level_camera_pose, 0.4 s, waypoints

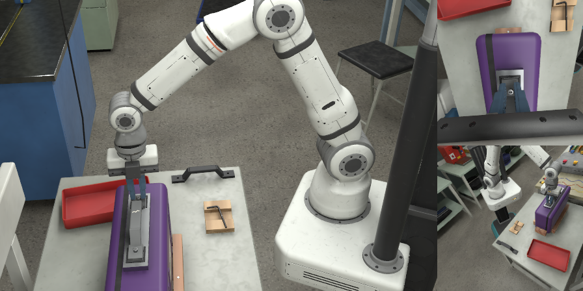R -202 817 944, 1 100 0, 99 -1 13, 13. Base. Camera 1793, -1 59 81, 100 2 0
R449704486501600500599499513013 B500500500

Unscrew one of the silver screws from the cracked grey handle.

R451704486500600500571500429013 B501500500
